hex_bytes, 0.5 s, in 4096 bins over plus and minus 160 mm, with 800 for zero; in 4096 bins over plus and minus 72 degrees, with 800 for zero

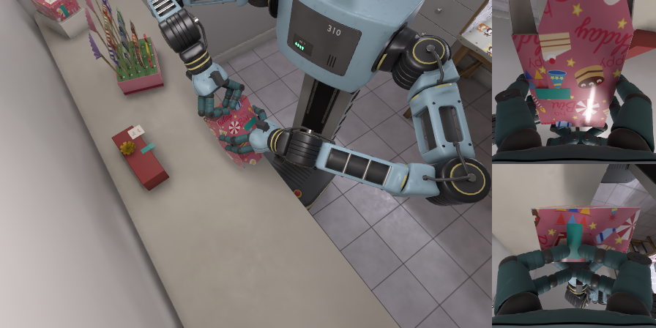R -56 572 420, 41 84 -35, 66 -1 75, 8, tips 19 -12 108, 19 12 108, -19 10 106, -19 -10 106. L -26 628 409, -64 50 58, -67 1 -75, 112, tips 19 60 131, 19 -68 130, -19 -67 130, -19 61 131. Base. Camera 1680, -2 90 43, 100 2 0

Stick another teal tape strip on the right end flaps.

7F97FE78D800800800EDD8007EF81980082D82480081D8298007E382980080080080080080022E800800800800800800800800800800800800800800800
